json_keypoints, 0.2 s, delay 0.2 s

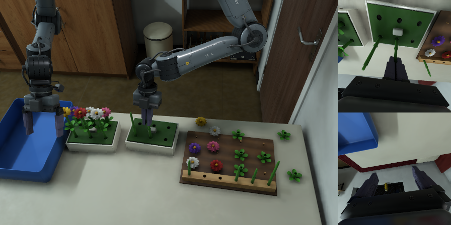R 450 -219 1041, 57 0 -82, 0 100 0, 94. L 295 85 935, 34 -5 -94, 14 99 0, 7. Base. Camera 964 294 1787, -64 -12 -76, -12 99 -5
{"right": {"points": [381.3, -219.3, 1139.9, 450.1, -276.4, 1041.7, 449.8, -162.4, 1041.2]}, "left": {"points": [254.1, 90.4, 1047.8, 296.7, 98.1, 935.1, 293.0, 71.0, 935.1]}, "base": [0.0, 0.0, 0.000]}

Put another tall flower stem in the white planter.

{"right": {"points": [381.2, -219.2, 1139.9, 450.1, -276.4, 1041.7, 449.7, -162.4, 1041.3]}, "left": {"points": [254.2, 90.5, 1047.6, 298.1, 107.9, 934.8, 291.6, 61.1, 934.9]}}
